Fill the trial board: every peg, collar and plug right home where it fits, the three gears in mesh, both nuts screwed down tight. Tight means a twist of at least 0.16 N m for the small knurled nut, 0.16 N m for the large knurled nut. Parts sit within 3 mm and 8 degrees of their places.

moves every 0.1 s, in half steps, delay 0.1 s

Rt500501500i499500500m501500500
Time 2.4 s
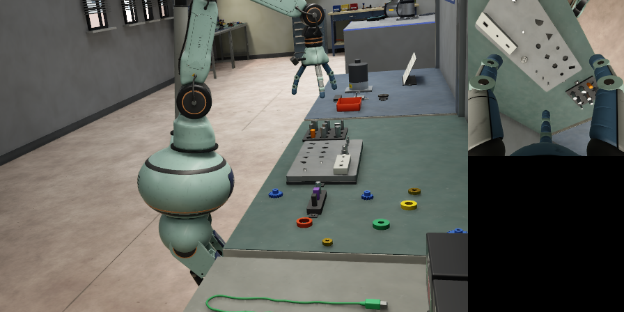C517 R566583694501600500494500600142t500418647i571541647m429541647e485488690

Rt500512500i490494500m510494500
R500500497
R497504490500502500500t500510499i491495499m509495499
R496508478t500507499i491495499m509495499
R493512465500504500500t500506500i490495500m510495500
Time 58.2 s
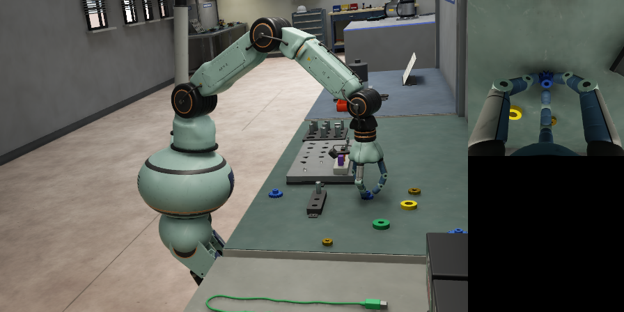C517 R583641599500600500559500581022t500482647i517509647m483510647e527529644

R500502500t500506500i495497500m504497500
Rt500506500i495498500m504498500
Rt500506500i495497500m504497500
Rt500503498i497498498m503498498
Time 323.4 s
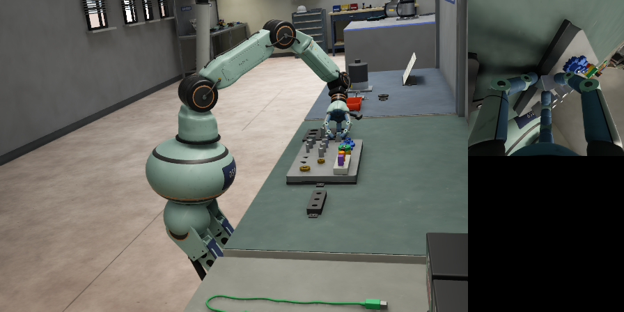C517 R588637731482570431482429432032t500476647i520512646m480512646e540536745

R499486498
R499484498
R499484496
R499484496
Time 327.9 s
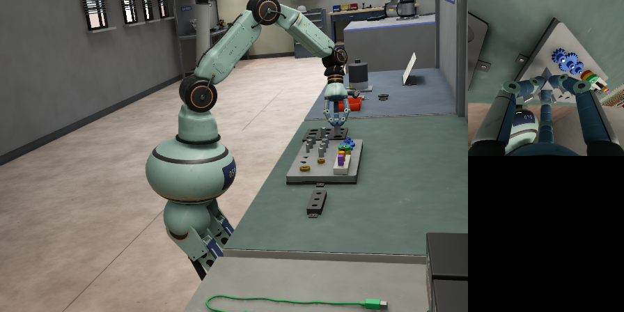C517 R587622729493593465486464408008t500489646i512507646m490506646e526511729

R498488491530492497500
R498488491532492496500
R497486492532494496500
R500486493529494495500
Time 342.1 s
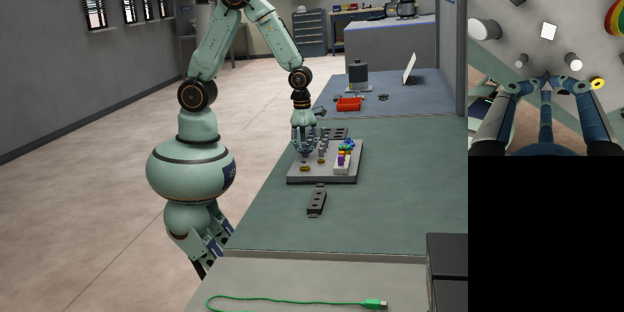C517 R551633688500600500499500400008t500490646i511507645m490506645e507497702

Rt500511494i487491492m515492491
R500502500t500503499i497498499m504498499
Rt500498500i501501500m499501500
Rt500497500i503502500m497502500
Rt500493500i505503500m495503500
Rt500492500i507503500m494503500
Ri504501501
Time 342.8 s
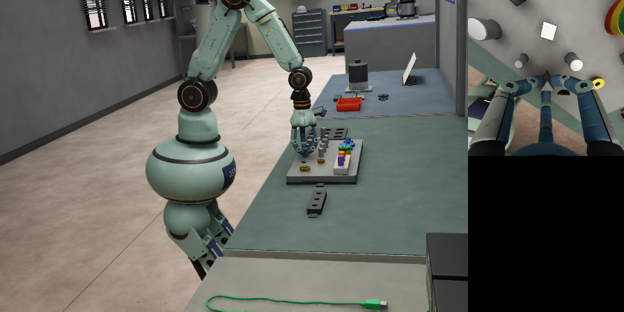C517 R551633688500600500499500400018t500484646i516510645m486508646e507497702

R500498500i501500501
R500496500m499501501
R500488500
R501476502
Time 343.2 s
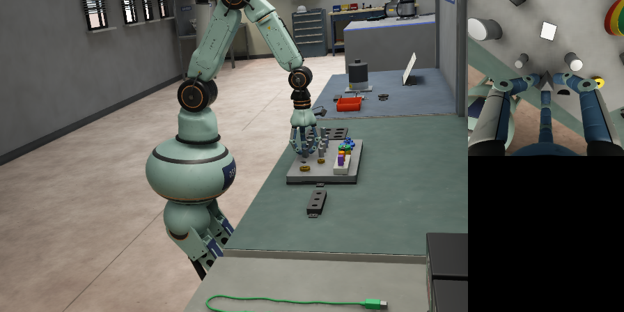C517 R551633688500600500499500400026t500479646i518511646m482510646e506497702

R501464504500496500500t500497500i503501500m497502500
R502460509500490500500
R504468509500488500500
Ri501501500
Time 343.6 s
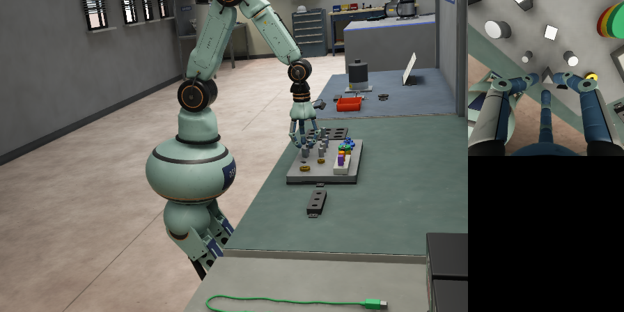C517 R552624690500600500505500400031t500477646i520511646m479512647e500494705

hold
R500500500
hold
R502498506500494500500
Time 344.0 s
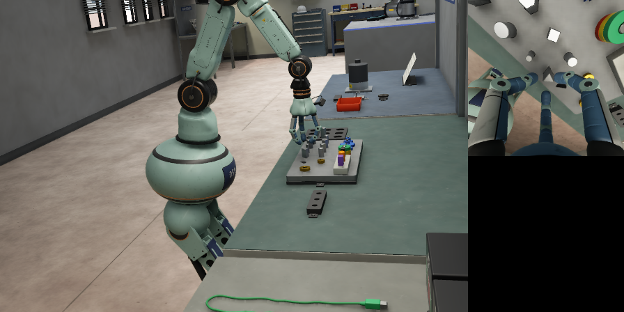C517 R552624690500600500506500400032t500476646i521512646m479512647e500493705

R505498516500480500500
R509496526500468500500
R512498529500464500500
R511500531502462499500
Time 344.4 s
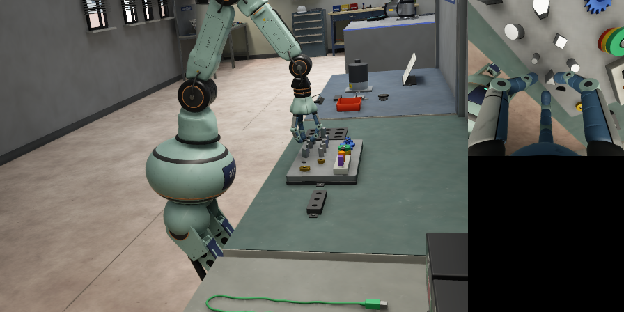C517 R554623694500600499523499403032t500476646i521512646m479512647e500493707

R511502531502462499500
R510502530500462500500
R510502530500462500500
R511500531500464500500
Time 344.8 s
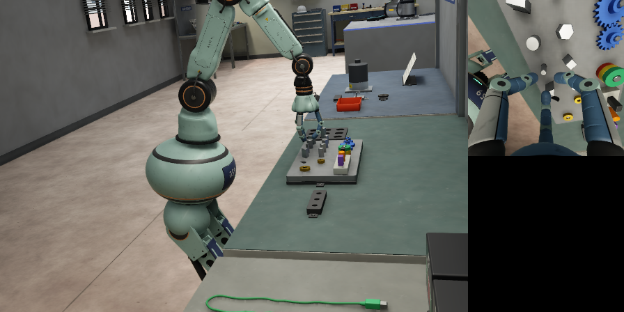C517 R556624701500600499550499413032t500476646i521512646m479512647e502494709

R511500531502464499500
R510500530502462499500
R512502529500462500500
R513502530501462502500
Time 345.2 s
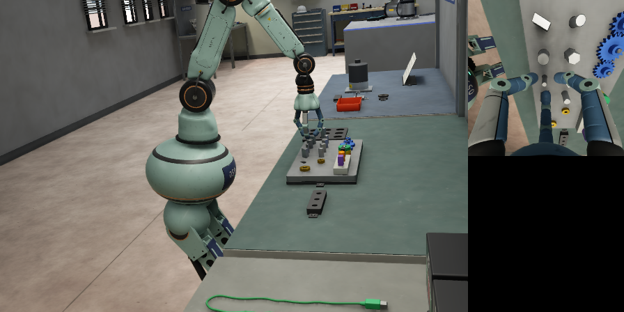C517 R558624707501600499572499431032t500476646i521512646m479512647e503494711

R511502531501462502500
R510500533500462500500
R510500530502464499500
R511500531502462499500
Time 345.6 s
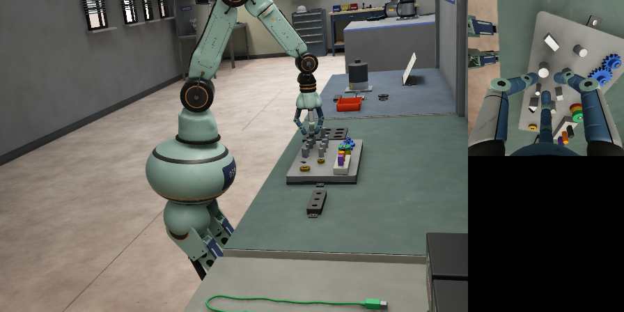C517 R561624714500600499589500454032t500476646i521512646m479512647e505495713

R511502531500462500500
R510502530500462500500
R511502531500462500500
R511500531501462502500
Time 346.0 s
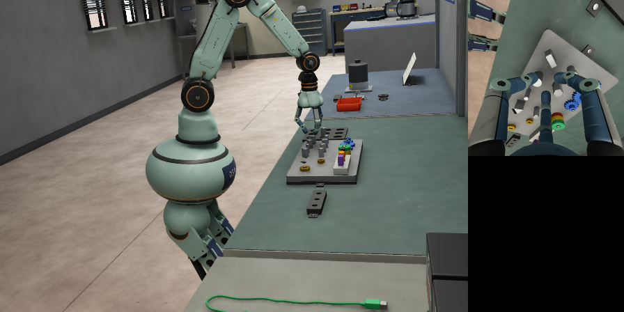C517 R564624722500600499599499485032t500476646i521512646m479512647e507496715

R511500531503462500500
R512502529502464499500
R510502530500462500500
R511502531500462500500
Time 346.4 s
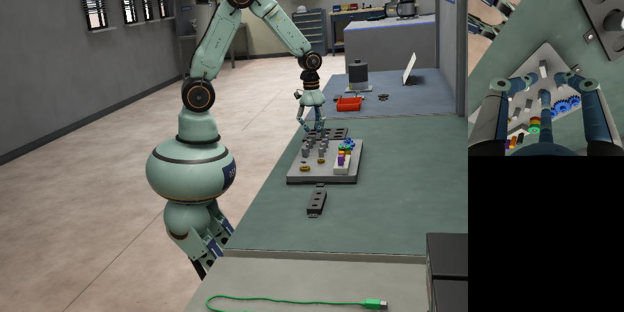C517 R566625729500600500599500514032t500476646i521512646m479512647e509497718

R513500533500462500500
R511500531500462500500
R510502530502462499500
R512502529502464499500
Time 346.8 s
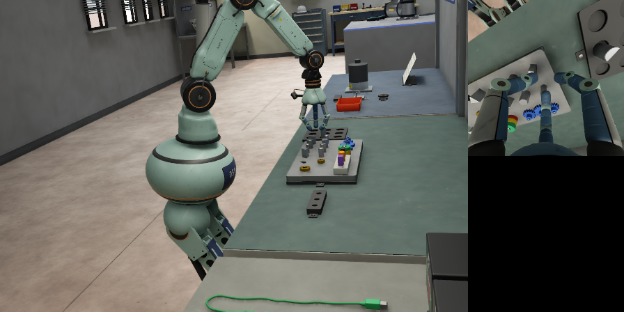C517 R569625735500600499592500538032t500476646i521512646m479512647e511499721

R511502531501462502500
R511500531501462502500
R511500531500462500500
R511502531502462499500
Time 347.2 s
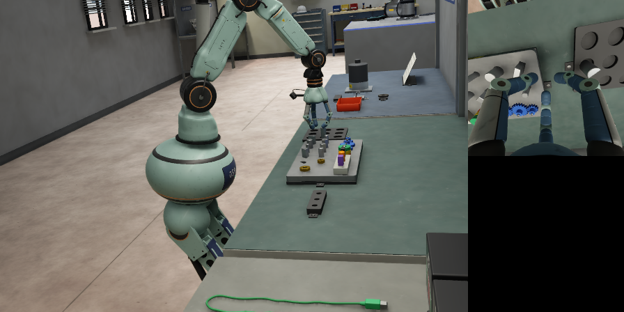C517 R571625742500600500578500563032t500476646i521512646m479512647e513500724

R511502531502462499500
R511500531500462500500
R510500530500464500500
R510502530500462500500
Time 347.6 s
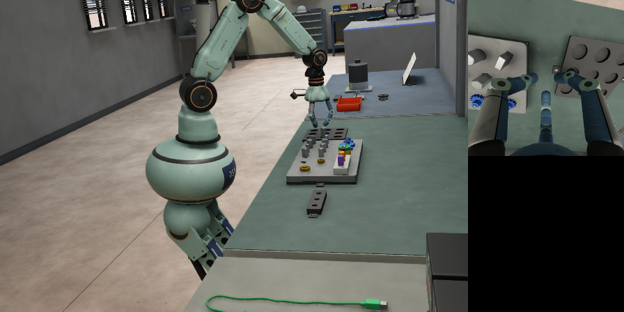C517 R574625748500600500556500583032t500476646i521512646m479512647e515502727

R513502530500462500500
R511502531500462500500
R511502531502462499500
R510502530502466499500
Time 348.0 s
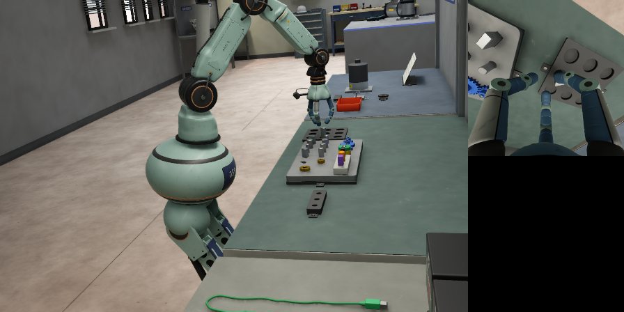C517 R576625755500600500530500595032t500476646i521512646m479512647e518504730

R509506526500470500500
R507510520501476502500
R506512511501484502500
R502512506500492500500
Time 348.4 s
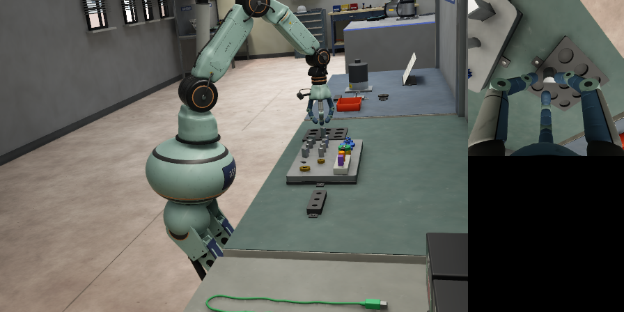C517 R578627760500600500509500600032t500476646i521512646m479512647e520507732

R500508503
R500504500
hold
hold
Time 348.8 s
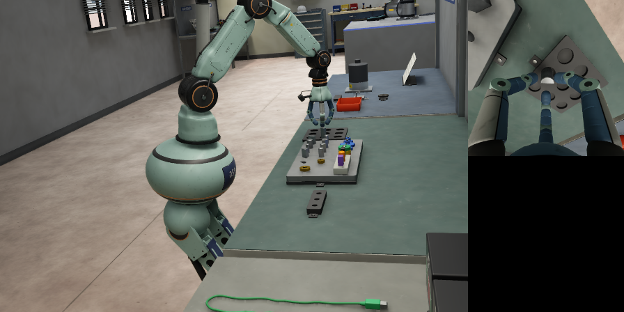C517 R578629761500600500508500600032t500476646i521512646m479512647e521507733

hold
R500504503500504500500
R500510503500506500500
R500518503500508500500
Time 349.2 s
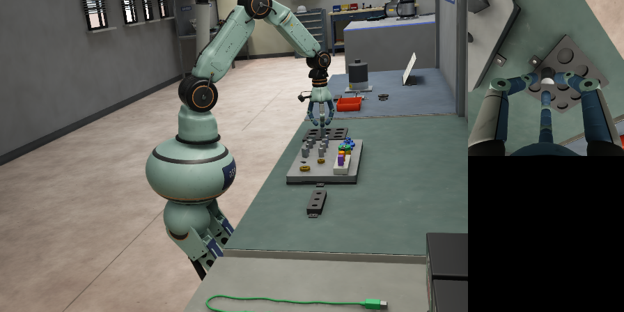C517 R578630761500600500511500599032t500476646i521512646m479512647e521508733

R500524503500508500500t500504500i496498500m505497500
R500526503500506500500
R500522503t500504500i496498500
R500514500t500504500i496497500m505497500
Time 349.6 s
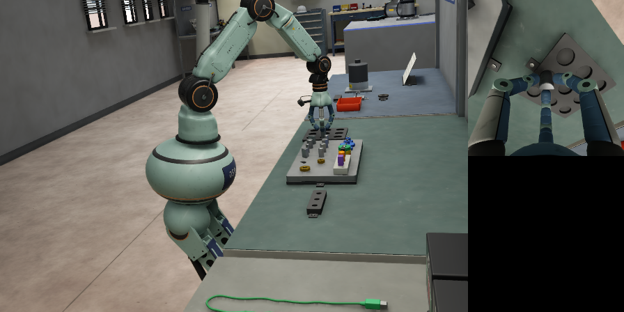C517 R578635762500600500514500599023t500480646i517510647m483510647e523510734

Rt500504500i496497500m505497500
R500502500t500504500i496497500m505497500
Rt500504501i495498500m505497500
Rt500504501i499500500m501500500
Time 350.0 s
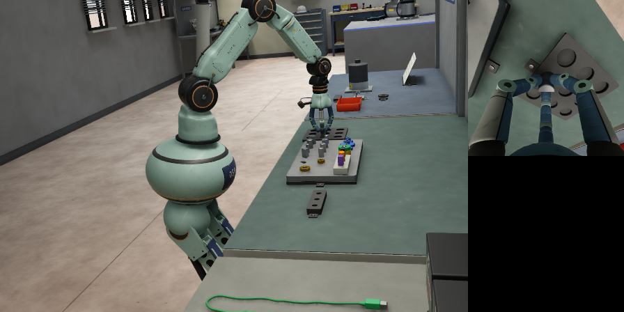C517 R578635762500600500514500599015t500484647i514508647m487507648e524511735

Rt500503498i494497497m507496496
Rt500507495i489494493m513493492
R500498500t500511493i484491490m517490489
R500492500i485492491m516491490
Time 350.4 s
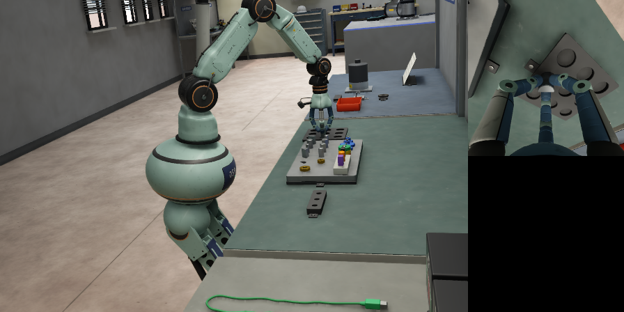C517 R578635762500600500514500599012t500486646i513506646m488507647e524511735

R500480500t500510495i486493492
R500466500
R499450498
R499438498500502500500
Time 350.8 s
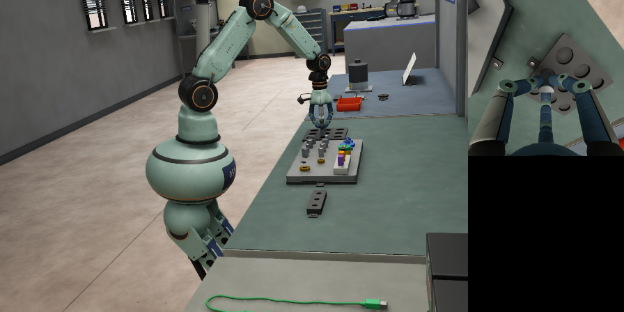C517 R578628762500600500514500599012t500486646i513506646m488507646e520507733

R497442492500508500500
R496456485500514500500
R493474478500524500500
R491488472500528500500
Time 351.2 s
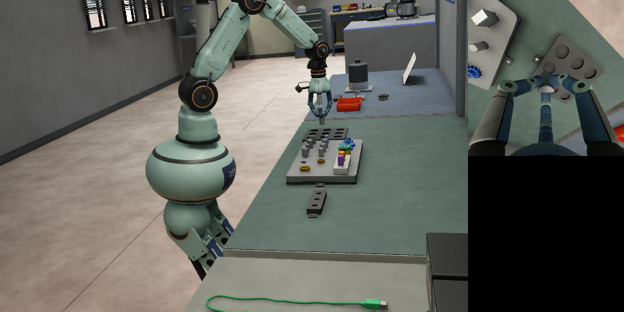C517 R577618759500600501525499597012t500486646i513506646m488507646e515502730

R493496480498518501500i486494493
R498498494
R501500502500502500500
hold
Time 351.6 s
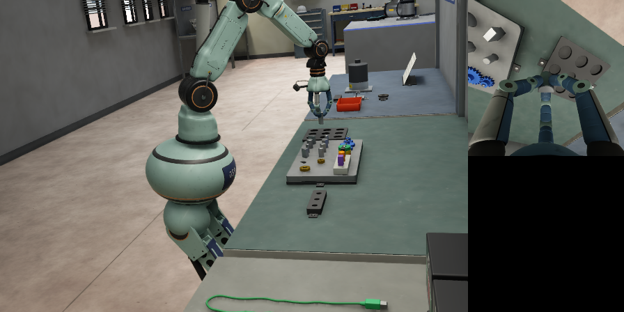C517 R576618756500600500534500594012t500486646i513506646m488507647e514501729

R499500496500502500500
R495500484500516500500
R491500472500530500500
R486500465500536500500
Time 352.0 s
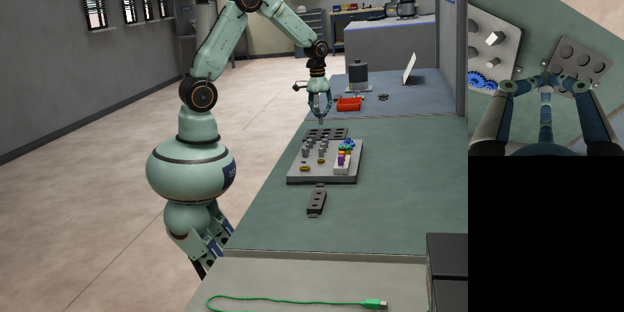C517 R575618753500600500544500590012t500486646i513506646m488507647e513500727

R486498463500538500500
R488498464500538500500
R488500464498538501500i485495493
R489500466498536501500
